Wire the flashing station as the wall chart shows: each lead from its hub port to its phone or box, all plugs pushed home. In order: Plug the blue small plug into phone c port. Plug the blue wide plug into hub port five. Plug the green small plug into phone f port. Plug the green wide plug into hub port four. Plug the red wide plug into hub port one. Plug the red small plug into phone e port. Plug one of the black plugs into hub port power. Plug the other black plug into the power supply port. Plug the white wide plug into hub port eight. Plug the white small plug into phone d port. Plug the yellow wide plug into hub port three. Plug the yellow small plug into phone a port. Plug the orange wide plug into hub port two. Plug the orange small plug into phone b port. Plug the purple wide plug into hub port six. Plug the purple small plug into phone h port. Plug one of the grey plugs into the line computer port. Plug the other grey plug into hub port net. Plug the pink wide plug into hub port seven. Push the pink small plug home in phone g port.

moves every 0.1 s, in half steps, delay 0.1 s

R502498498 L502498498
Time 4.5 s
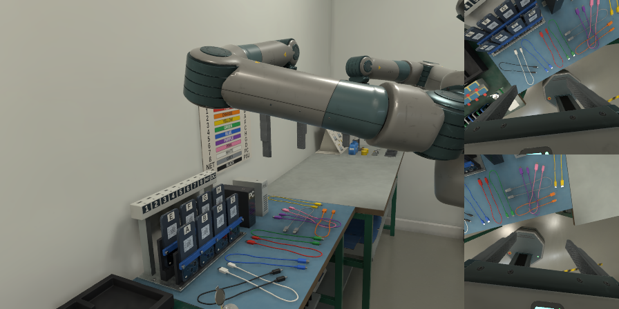C513 R609563555500600500578500562128e686506588 L534554487500600500578500562128e491500415

B499500505
B497500517
L502498498 B494500533
B491500548
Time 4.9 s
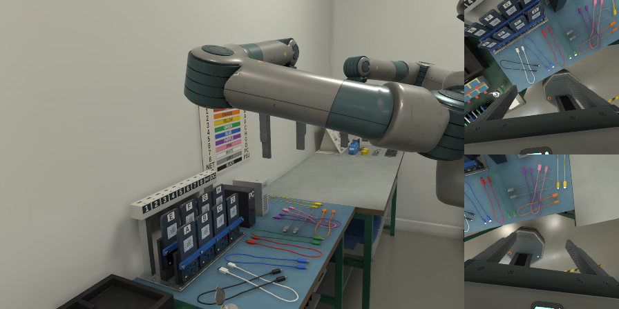C513 R603564552500600500575500566128e679506589 L532554480500600499575500566128e493500405

B489500558
B489500565
B488500567
B488499564
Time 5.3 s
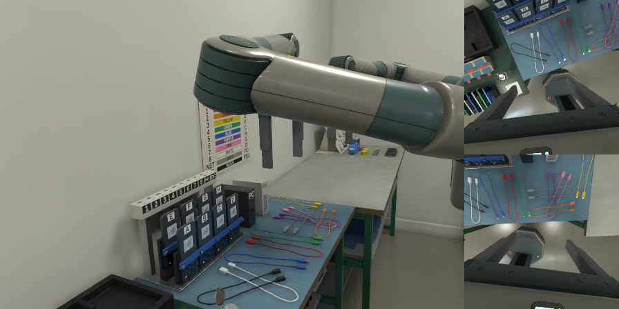C513 R587563538500600500563500578128e659506588 L528553455500600500563500578128e500500380

B490499557
B492500546
R503500504 B495500531
B498500515
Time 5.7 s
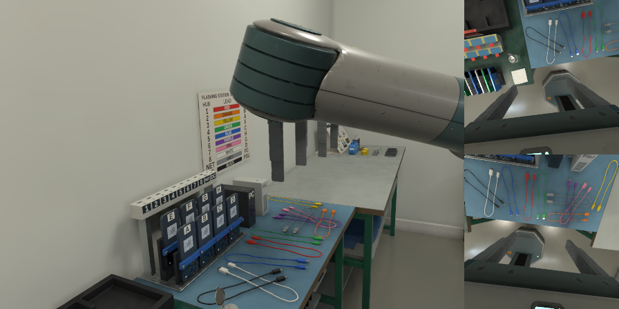C513 R574563523500600500550500587128e635506583 L529554432500600500550500587128e514500352

hold
hold
hold
hold
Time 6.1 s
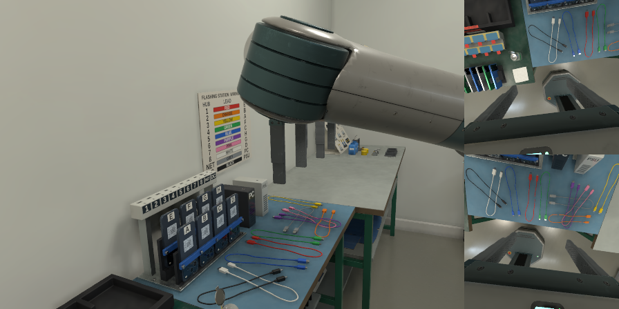C513 R572564523500600500549500587128e631506583 L529554431500600500548500588128e517500348

hold
hold
hold
R487494508503500504460 L492498511503500504460
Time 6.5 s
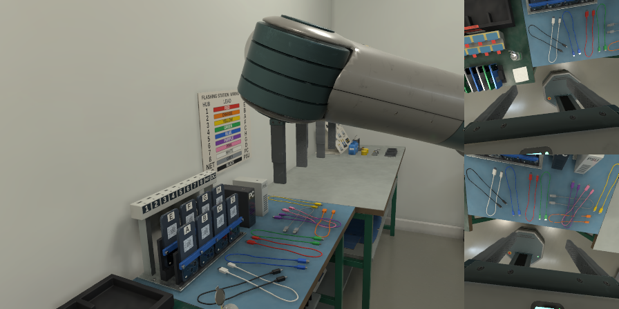C513 R572563522500600500549500587128e631506583 L529554430500600500548500587128e517500348

R470488517505500507460 L480496527503500506460
R438478532509500517460 L459496551506500513460
R412470544512500522460 L439494574509500517460
R387464556515500528463e478486487 L423494593512500522466e486494563
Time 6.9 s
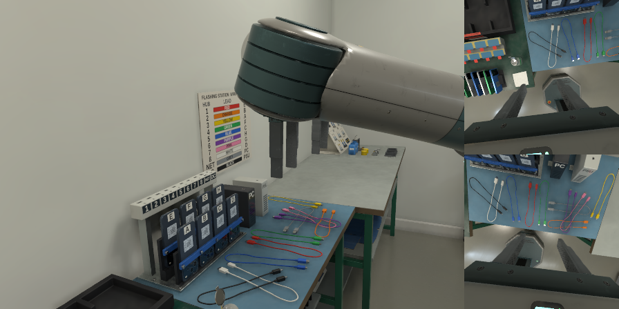C513 R563560527492600504549500587052e629506582 L523553438494600503548500587050e515500353

R378460562517500532500 L415492604514500524500e486492567
R376458562519500533500 L411492607516500526500
R386460558519500531500 L411490607516502528500
R410466546514500524500 L415490604516502528500
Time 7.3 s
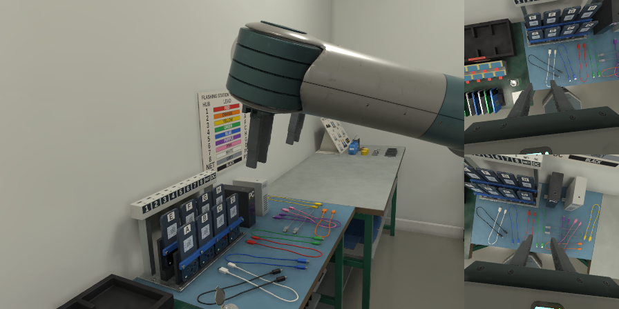C513 R544555536477597513549500587046e626503580 L509552454483598510548500587046e513498362

R437476534511500519500 L422490597514500526500
R466486517 L439492576511500521500
R487492506 L458494553508500515500
R498496500 L478496528
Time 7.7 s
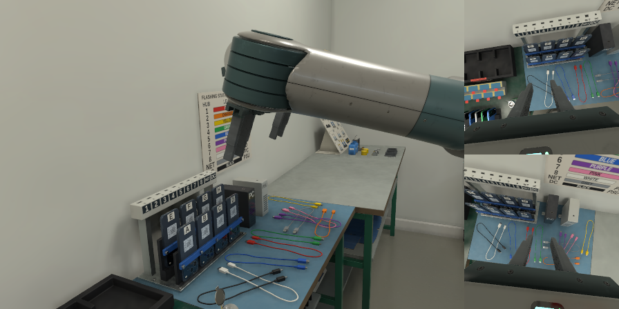C513 R533551542468593518549500587046e623503578 L495551471469594517549500587046e512499375

L492496511
hold
hold
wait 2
L502498498
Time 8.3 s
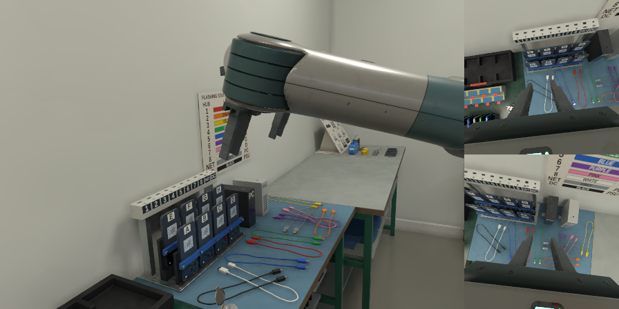C513 R533551542467593518549500587046e623503578 L494551472468593518549500587046e511499376

R504496497 L503496495
hold
R504496497
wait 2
R504510487497500494479 L500506488500502502500
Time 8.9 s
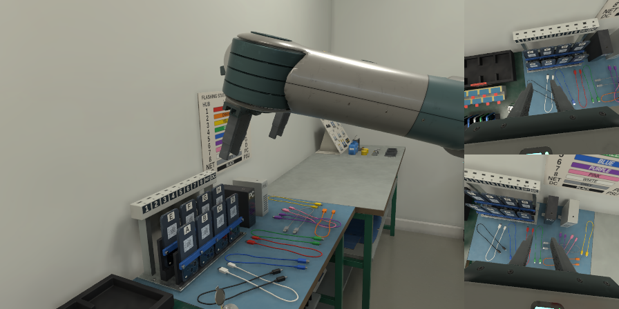C513 R533551542467593518549500587046e624503578 L494551472468593518549500587046e511499375

R506528473494498489500 L498518474503502504500
R510556446488494478500 L492538449503504506500e499524441
R513578425483492468500 L486554425505504505500
R514596407479490459500 L484568407505506507500
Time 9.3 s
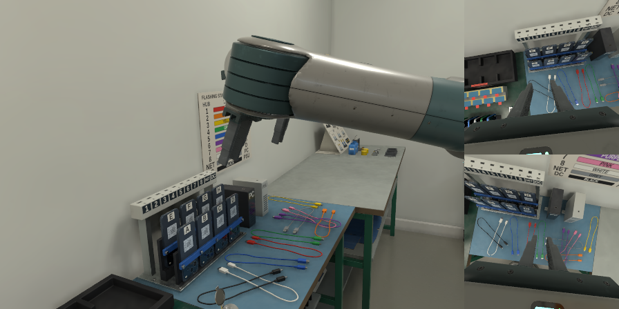C513 R534557536475596513547500588025e620504577 L493555467466592520550500586046e511501370

R516606398476490453500 L482574400505506507500
R518610394476488451500 L484576395505506509500
R520610394476488451500 L484578397505506509500
R522608395478488451500 L485574401505508507500
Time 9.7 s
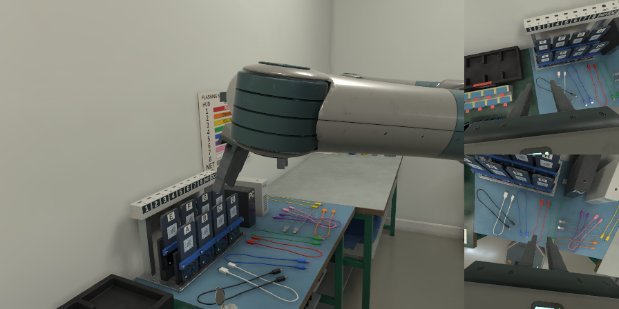C513 R537576519503600499541500591025e607513569 L490568449462589524553500585046e513510351

R522606397480488450500 L486568409505506507500
R520606398480488450500e415582408 L489552427503504506500
R520604398480488450500 L494536450503504504500
R520604406482490452500e424580390 L498518474500502502500
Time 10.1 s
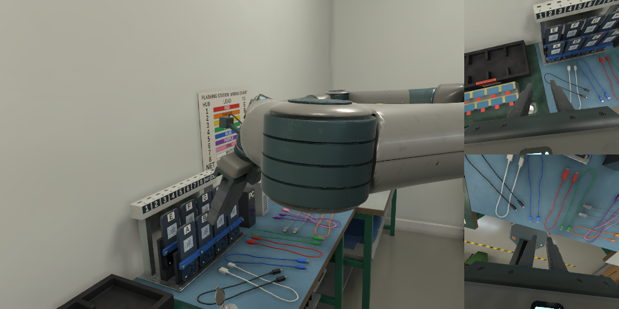C513 R540595501533594489534499594025e592527556 L487579434459587528556500583046e520520332

R519606416485490456500e431576385
R514606437489492467500e448570401
R512606458493494479500 Le498498502
R507604479496498490500
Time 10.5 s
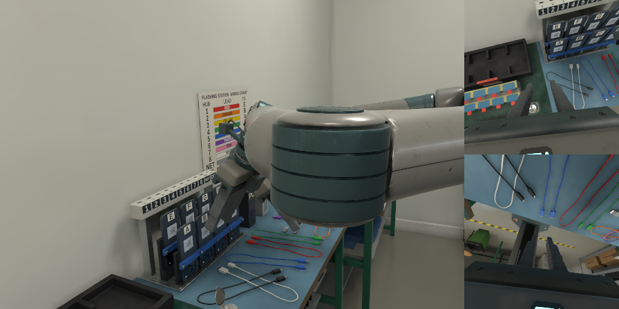C513 R542613487557581483528500596025e580541537 L486581432459587529557500582046e522521328

R505598493 L504496501
R504580499
R504556501
R502530502
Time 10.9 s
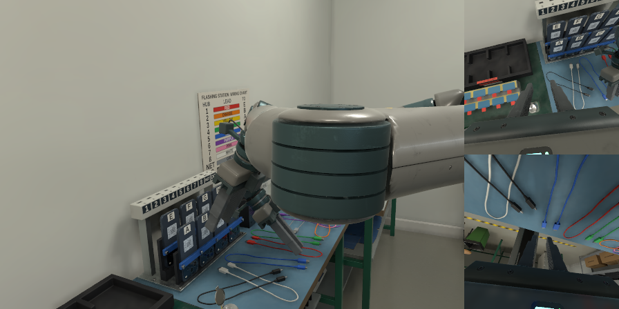C513 R543631485560578483528500596025e578553529 L486581432459587528557500582046e522521328

hold
hold
hold
hold
hold
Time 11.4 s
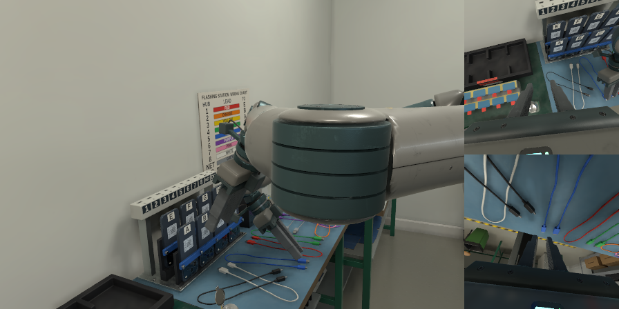C513 R543632485559579483528500596025e578554528 L486581432459587528557500582046e522521328

hold
R502498502 L505498503
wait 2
R504498501
hold
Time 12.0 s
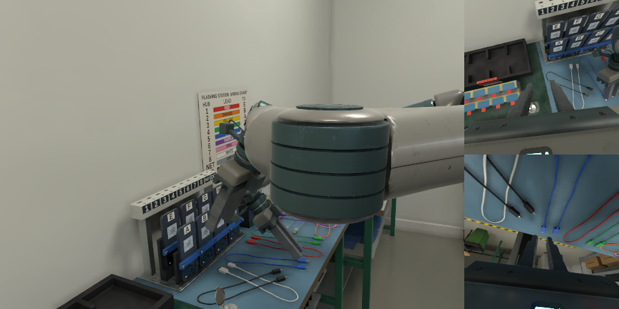C513 R543632485559579483528500596025e578554528 L487581432459587528557500582046e522521329

hold
R504504501
R504512501
R506526501
R508534501
R508536501
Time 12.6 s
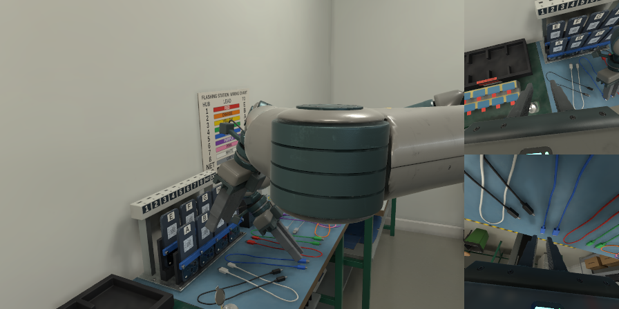C513 R543635486559579483528500596025e579555528 L487581432459587528557500582046e522521329

R506530501
R504522501
R502516502
hold
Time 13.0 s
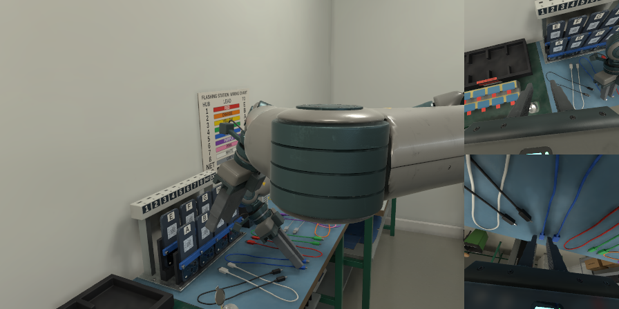C513 R544641486559579483528500596025e579559526 L487581432459587528557500582046e522521329

R502502500
hold
R504498499500500500475
hold
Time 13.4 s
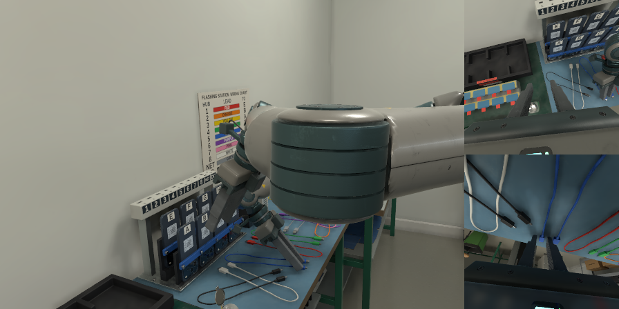C513 R544642486559579483528500596025e579559526 L487581432459587528557500582046e522521329

hold
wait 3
R502490502
R502480502
R502458502
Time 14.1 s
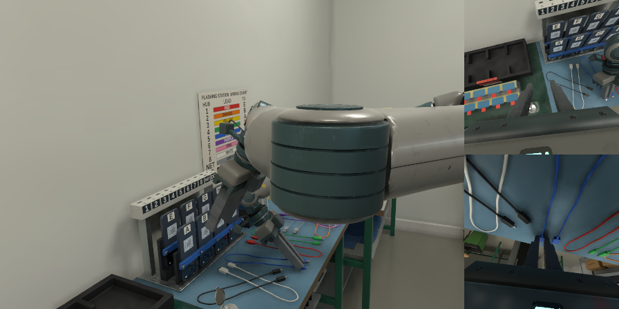C513 R544641486559579483528500596012e579559526 L487581432459587528557500582046e522521329

R502436500
R500414502501500506500
R499396506502498512500
R492384513506492527500
